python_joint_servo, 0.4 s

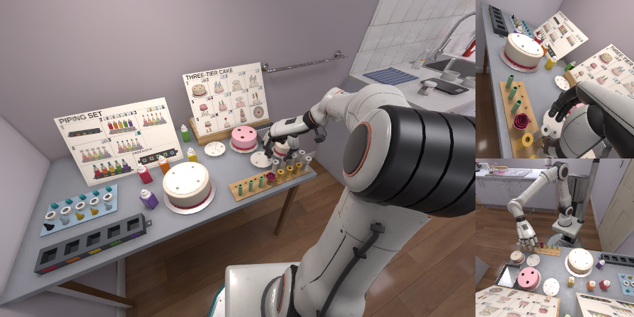R joints 21 9 107 20 77 -123, 554 -42 923, 1 0 -100, 47 88 1, 45, tips 21 33 176, 34 99 178, 9 100 178, -14 57 94, -31 55 85. Torso joints 392. Base. Camera 22 152 1460, 70 -3 -72, -5 -100 0
arm.servo_j([0.366, 0.151, 1.867, 0.342, 1.349, -2.143])
arm.gripper.move(0.045)
arm.move_thumb(0.021, 0.033, 0.176)
arm.move_index(0.034, 0.099, 0.178)
arm.move_middle(0.009, 0.100, 0.178)
arm.move_ring(-0.014, 0.057, 0.094)
arm.move_little(-0.031, 0.055, 0.085)
torso.move(0.392)
base.move(0.000, 0.000, 0.000)

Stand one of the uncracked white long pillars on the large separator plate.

arm.servo_j([0.363, 0.152, 1.873, 0.347, 1.340, -2.143])
arm.gripper.move(0.044)
arm.move_thumb(0.021, 0.035, 0.176)
arm.move_index(0.034, 0.097, 0.178)
arm.move_middle(0.009, 0.098, 0.178)
arm.move_little(-0.030, 0.055, 0.085)
